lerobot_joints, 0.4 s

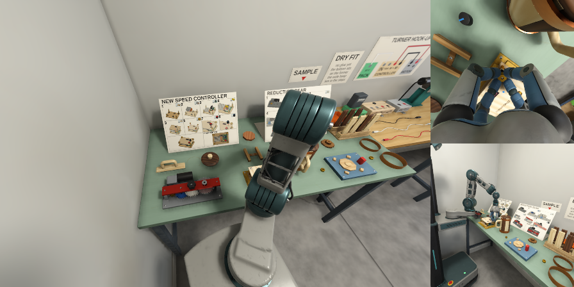R joints 41 11 -1 132 0 49 146, 348 -325 79, 0 0 -100, -94 33 0, 15, tips 0 -17 157, 17 0 157, 0 17 157, -16 0 157. Torso joints 575. Base. Camera 15 133 699, 65 -26 -71, -37 -93 0
{"j1.pos": 41.5, "j2.pos": 11.5, "j3.pos": -1.3, "j4.pos": 132.0, "j5.pos": -0.1, "j6.pos": 49.5, "j7.pos": 146.3, "grip.pos": 9, "thumb_x.pos": 0.0, "thumb_y.pos": -17.1, "thumb_z.pos": 156.8, "index_x.pos": 17.1, "index_y.pos": 0.0, "index_z.pos": 157.4, "middle_x.pos": 0.0, "middle_y.pos": 16.6, "middle_z.pos": 156.5, "ring_x.pos": -16.3, "ring_y.pos": 0.0, "ring_z.pos": 157.3, "t1.pos": 574.9, "forward.pos": 0.0, "left.pos": 0.0, "turn_left.pos": 0.0}

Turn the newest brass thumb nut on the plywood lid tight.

{"j1.pos": 41.6, "j2.pos": 11.4, "j3.pos": -1.2, "j4.pos": 131.9, "j5.pos": -0.3, "j6.pos": 49.5, "j7.pos": 146.2, "grip.pos": 9, "thumb_x.pos": 0.0, "thumb_y.pos": -18.6, "thumb_z.pos": 156.8, "index_x.pos": 18.6, "index_y.pos": 0.0, "index_z.pos": 157.4, "middle_x.pos": 0.0, "middle_y.pos": 17.2, "middle_z.pos": 156.6, "ring_x.pos": -16.9, "ring_y.pos": 0.0, "ring_z.pos": 157.3, "t1.pos": 574.9, "forward.pos": 0.2, "left.pos": 0.0, "turn_left.pos": 0.0}
